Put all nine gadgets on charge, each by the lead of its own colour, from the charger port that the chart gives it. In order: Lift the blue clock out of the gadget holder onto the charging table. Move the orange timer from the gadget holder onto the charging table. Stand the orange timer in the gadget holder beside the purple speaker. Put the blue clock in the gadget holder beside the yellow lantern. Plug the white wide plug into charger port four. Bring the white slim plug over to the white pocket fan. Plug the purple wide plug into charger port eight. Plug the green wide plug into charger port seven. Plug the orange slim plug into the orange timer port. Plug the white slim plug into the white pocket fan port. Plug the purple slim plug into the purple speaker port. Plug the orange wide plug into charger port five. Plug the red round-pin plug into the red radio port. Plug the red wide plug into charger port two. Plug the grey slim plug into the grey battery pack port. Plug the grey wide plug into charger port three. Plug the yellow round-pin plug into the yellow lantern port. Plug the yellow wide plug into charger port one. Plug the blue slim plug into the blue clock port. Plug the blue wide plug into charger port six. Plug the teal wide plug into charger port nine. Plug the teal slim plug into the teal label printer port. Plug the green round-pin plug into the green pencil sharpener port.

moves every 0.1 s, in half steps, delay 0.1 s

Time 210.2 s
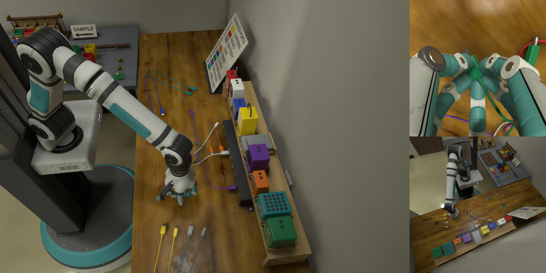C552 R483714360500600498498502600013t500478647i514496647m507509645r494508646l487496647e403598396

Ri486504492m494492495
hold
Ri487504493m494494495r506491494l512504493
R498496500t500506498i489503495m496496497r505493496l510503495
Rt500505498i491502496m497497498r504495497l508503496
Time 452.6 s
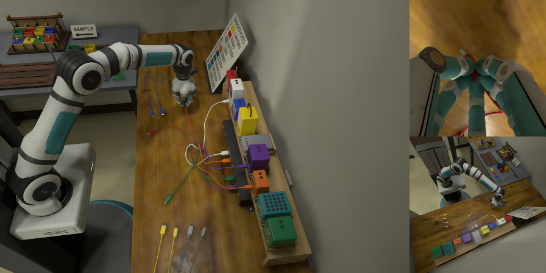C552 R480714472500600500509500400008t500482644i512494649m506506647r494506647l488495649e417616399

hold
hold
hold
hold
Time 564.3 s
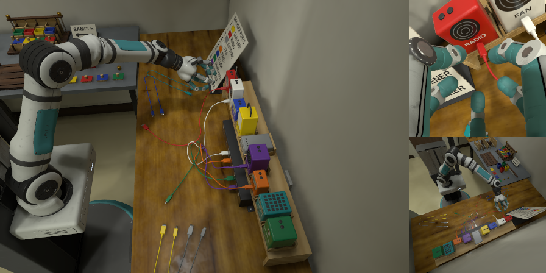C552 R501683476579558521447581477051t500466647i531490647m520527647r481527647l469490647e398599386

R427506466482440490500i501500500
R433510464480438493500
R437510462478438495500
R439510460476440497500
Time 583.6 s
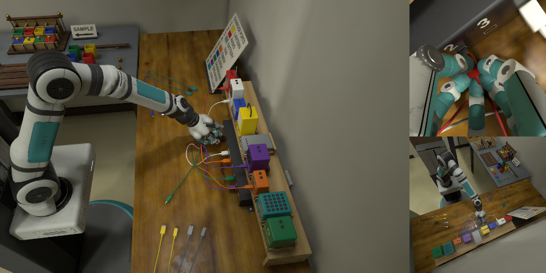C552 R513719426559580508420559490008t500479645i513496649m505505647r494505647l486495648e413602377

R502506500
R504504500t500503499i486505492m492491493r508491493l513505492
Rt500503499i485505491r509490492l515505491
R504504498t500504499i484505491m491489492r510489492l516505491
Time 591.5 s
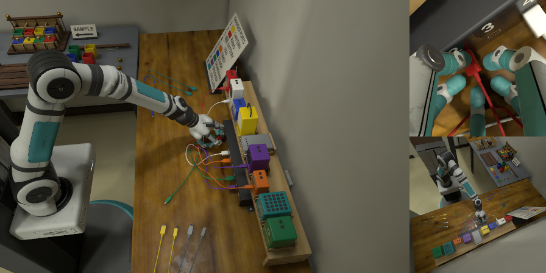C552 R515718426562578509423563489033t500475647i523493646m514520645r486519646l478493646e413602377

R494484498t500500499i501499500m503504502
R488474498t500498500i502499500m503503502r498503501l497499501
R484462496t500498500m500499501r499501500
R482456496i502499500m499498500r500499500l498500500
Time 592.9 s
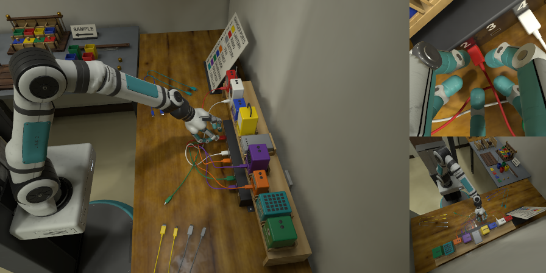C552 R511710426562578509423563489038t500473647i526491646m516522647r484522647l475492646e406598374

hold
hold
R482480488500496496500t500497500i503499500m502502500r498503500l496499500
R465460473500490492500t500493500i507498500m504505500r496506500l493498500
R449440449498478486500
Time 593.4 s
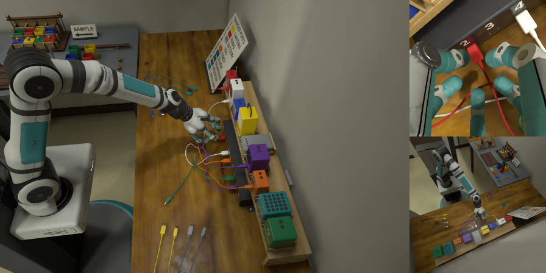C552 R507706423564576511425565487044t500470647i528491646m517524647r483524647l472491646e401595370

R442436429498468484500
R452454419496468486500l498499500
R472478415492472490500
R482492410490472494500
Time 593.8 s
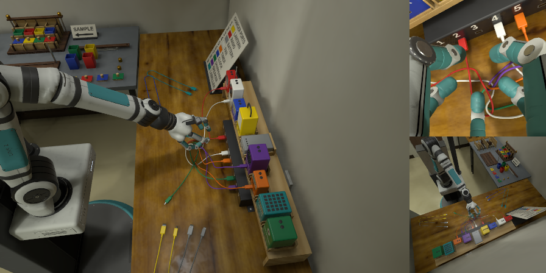C552 R498695407568569524438572469052t500466647i532489646m520527647r480527647l468490646e383590356

R487496398490470490500
R489496390488468488500
R492498402488472490500
R492500418490476498500
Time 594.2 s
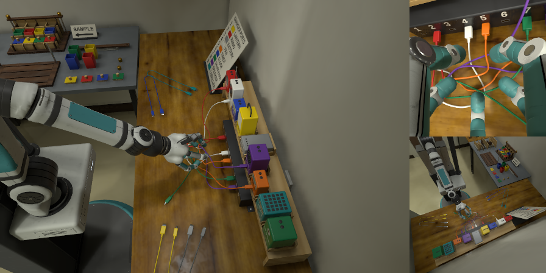C552 R495695383566567535454572448052t500466647i533489646m520527647r480527647l468490646e375589352

R496498426488478504500
R496498428486476508500
R496500426482474514500
R496500424478474519500
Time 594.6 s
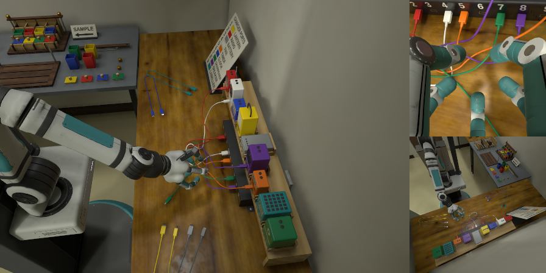C552 R494695369556574538460564434052t500466647i533489646m520527647r480528647l468489646e377589352

R496498422473474523500
R496498418467474525500
R498500414461474529500
R498502410457476533500
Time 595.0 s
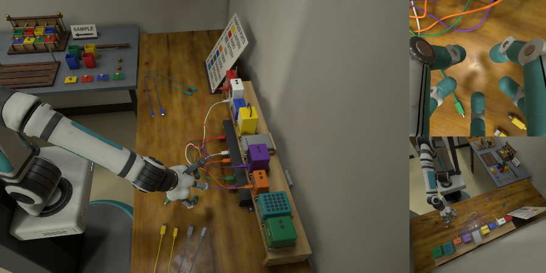C552 R492695351533590528466539415052t500466647i533489646m520527647r480528647l468489646e384590350

R496512408453480537500
R496526408451482541500
R498538424459486535500
R499546450473492525500
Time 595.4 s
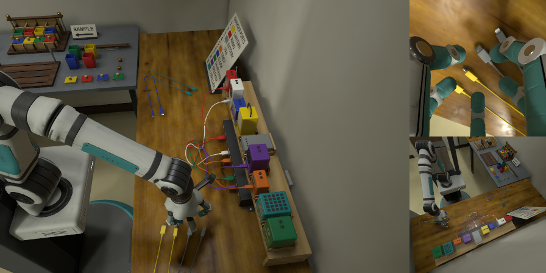C552 R490701331504600499473501404052t500466647i533489646m520527647r480528647l468489646e398592347

R497538476486496514500
hold
hold
R500498502
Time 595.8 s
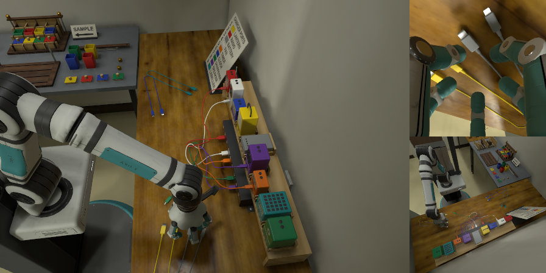C552 R490706328498600493475493404052t500466647i533489646m520527647r480528647l468489646e403594347

hold
hold
hold
R498500502
hold
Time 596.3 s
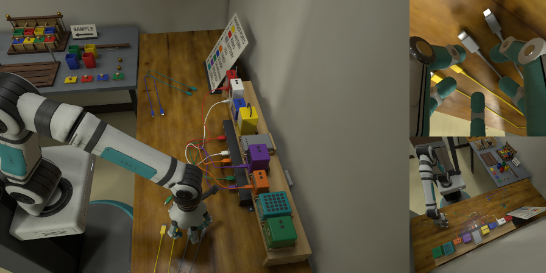C552 R490706328498600493475493404052t500466647i533489646m520527647r480528647l468489646e403594347

hold
R498494500
R498478500
R498458500
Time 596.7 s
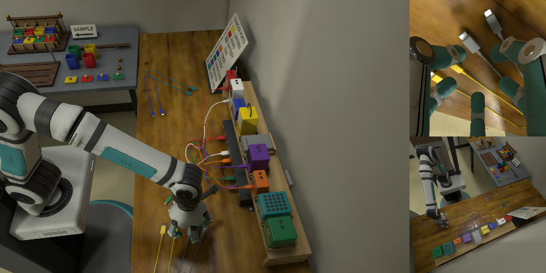C552 R490704328498600493475493404052t500466647i533489646m520527647r480528647l468489646e402594347

R498448498
R500452498
R500470498
R498490500
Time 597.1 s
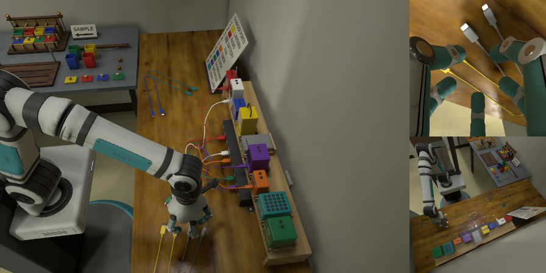C552 R490695328499600493475493403052t500466647i533489646m520527647r480528647l468489646e399593348

hold
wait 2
R498498502 B500499500
R498498504 B500497500
R498498508 B500495500
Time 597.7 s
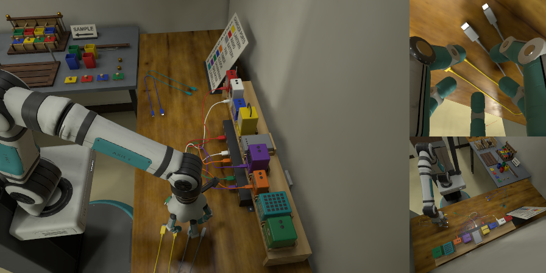C552 R490695328498600493475493404052t500466647i533489646m520527647r480528647l468489646e399592347

R498500512 B500494500
R498498516 B500492500
R496498518 B500490500
R495498520 B499489500
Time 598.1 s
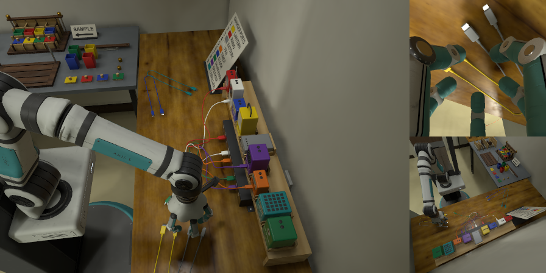C552 R490695329498600493475493404052t500466647i533489646m520527647r480528647l468489646e398592345

R495498522 B499488500
R495498526 B500486500
R495500528 B500485500
R497500528 B500485500
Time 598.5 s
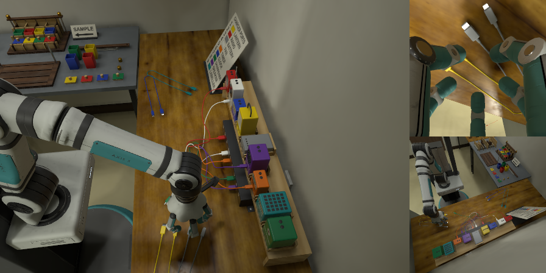C552 R490695328499600493475493404052t500466647i533489646m520527647r480528647l468489646e398592340

R495498530 B499484500
R495498532 B499484500
R495498530 B500484500
R495498530 B500484500
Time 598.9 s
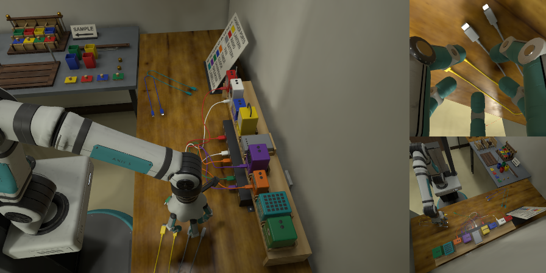C552 R490695328498600493475493404052t500466647i533489646m520527647r480528647l468489646e398592335

R495500528 B500485500
R495498526 B499485500
R495498526 B499486500
R495498524 B500487500
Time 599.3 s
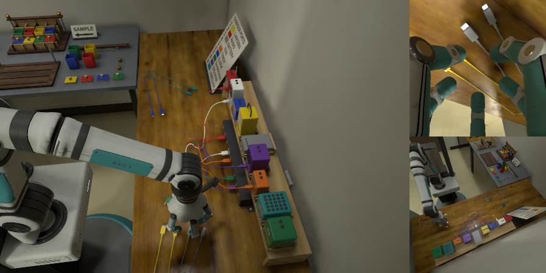C552 R490695328498600493475493404052t500466647i533489646m520527647r480528647l468489646e398592329

R495498522 B500489500
R498498518 B500490500
R496498516 B500492500
R498500512 B500493500
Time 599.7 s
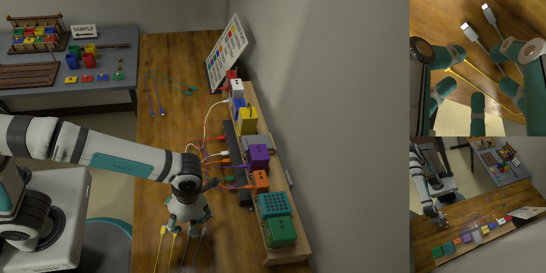C552 R490695328498600493475493404052t500466647i533489646m520527647r480528647l468489646e398592326

R498500508 B500495500
R498498504 B500497500
hold
hold
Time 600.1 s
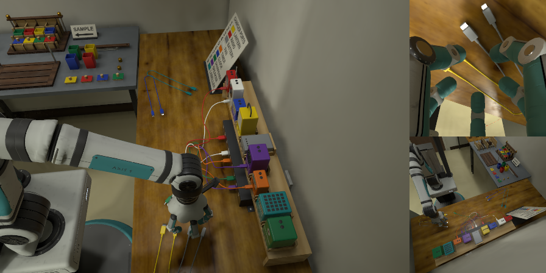C552 R490695328498600493475493404052t500466647i533489646m520527647r480528647l468489646e398592324

hold
R510508498
R522520497
R534536495
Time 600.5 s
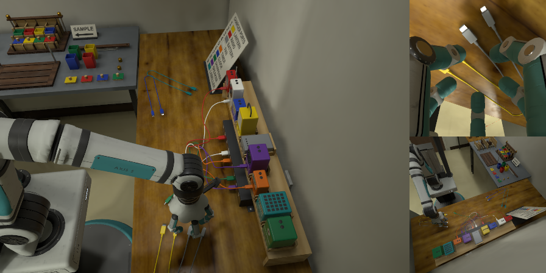C552 R493697328498600493475493403052t500466647i533489646m520527647r480528647l468489646e401592325

R542542493
R538536495
R528524495
R512512496
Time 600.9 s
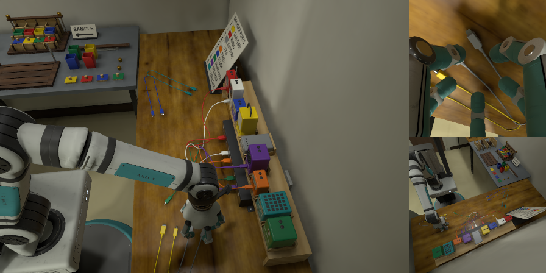C552 R501705327498600493475493404052t500466647i533489646m520527647r480528647l468489646e412596325

hold
hold
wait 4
R498498498
hold
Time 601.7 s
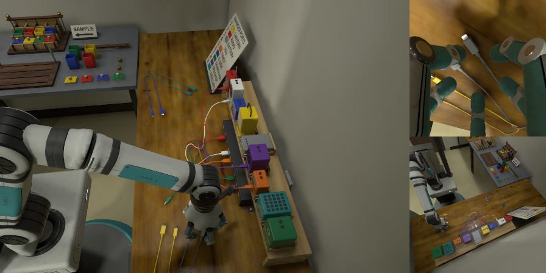C552 R501706327498600493475493404052t500466647i533489646m520527647r480528647l468489646e412596325

hold
R498522496504506502500t500504500i497501500m498497500r502496500l503501500
R496544496508510504500t500505500i494502500m497495500r503495500l504501500
R496548498t500505500i496502500m497495500r503495500l504501500
R496536498504502500500t500505500i496502500m497495500r504495500l504501500
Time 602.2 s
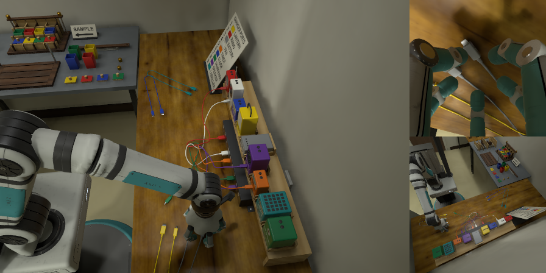C552 R501714327496600497471496405042t500471647i528491646m517523647r483523647l471490646e416598324

R496526498t500505500i496501500m497496500l504502500
R498518498i496501500l504502500
R498512498t500503499i496501499m497496498r503496498l503501499
R498508498t500501500i498501500m499500500r500500499l502501500
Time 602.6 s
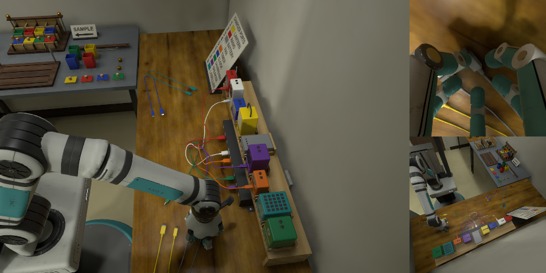C552 R501718327496600498470497405033t500476647i524492646m515520647r486520647l475492646e418599324

R500506498
R500506500
R498506500t500498500
R498506498t500497501
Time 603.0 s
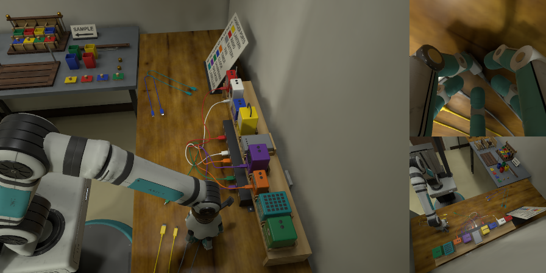C552 R501719327497600498470497405032t500478645i524493646m514520647r485520646l476493646e419599324

hold
R498504498498500500500t500496502
hold
Rt500497502
hold
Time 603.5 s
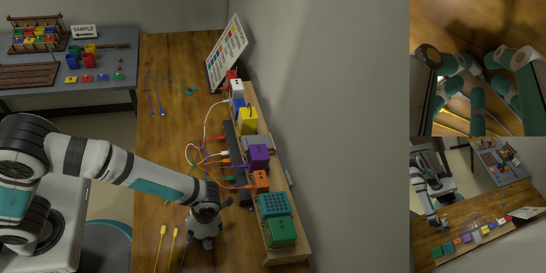C552 R501719327497600498470497405033t500477646i524493646m514520647r485520646l476493646e419599324

Rt500496502
R498504500t500496502
hold
Rt500495502
hold
Rt500494503
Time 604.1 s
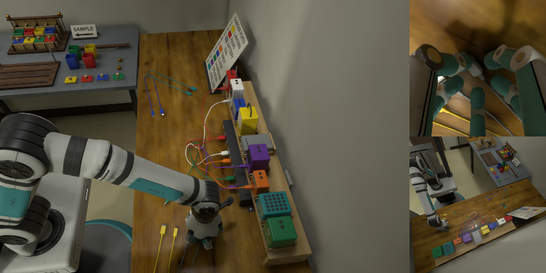C552 R501719327497600498470497405033t500477646i524493646m514520647r485520646l476493646e419599324

hold
hold
hold
hold
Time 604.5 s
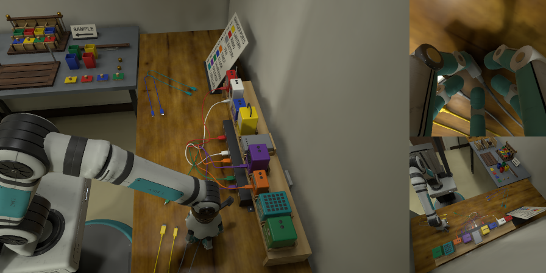C552 R501719327497600498470497405034t500475647i524493646m514520647r485520646l476493646e419599324

R498504500
R498504502
hold
R498504500
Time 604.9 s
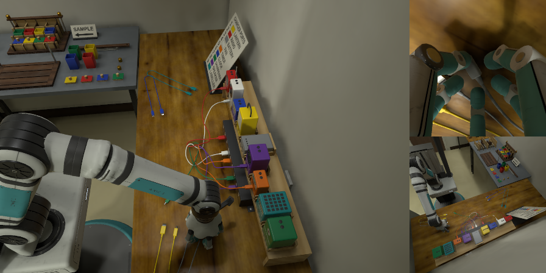C552 R501719327497600498470497405034t500474647i524493646m514520647r485520646l476493646e419599325

Rt500497501
hold
R498504498500500500500t500497501
R496506498506500500500t500498501
R496508498510500498500
hold
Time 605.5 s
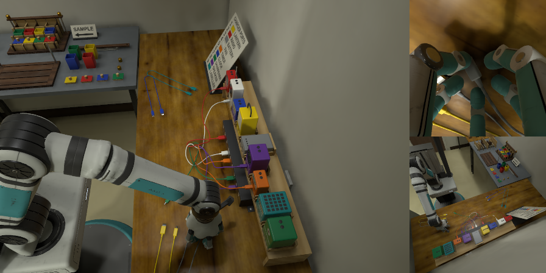C552 R501720328497600501470500405034t500475647i524493646m514520647r485520646l476493646e419599324

R498506498
R498506498
hold
Rt500498501i499500500m499498500l501500500
Rt500499500i495501500m497495499r502497500l504501500
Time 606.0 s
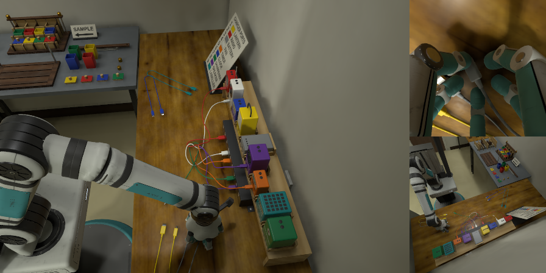C552 R501720328498600503470502405034t500475646i524493646m514520647r485520646l476493646e419599324

Rt500499500
Ri495501500m497495500r502497501l505501500
Ri495502500m498496500r503497500l505501500
Rt500498501i495502500m497496500r503496500l505501500
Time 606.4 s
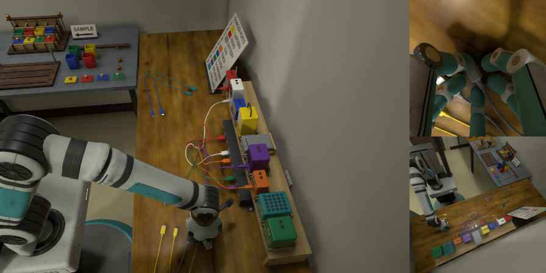C552 R501720328498600503470502405027t500476645i519494647m511515647r487518647l480494647e419599324

Ri495502500m497496500r503496500l505502500
Ri495502500m497496500r503496500l505502500
Ri495502500m497496500r503496500l505502500
Ri494502500m497496500r503495500l505502500
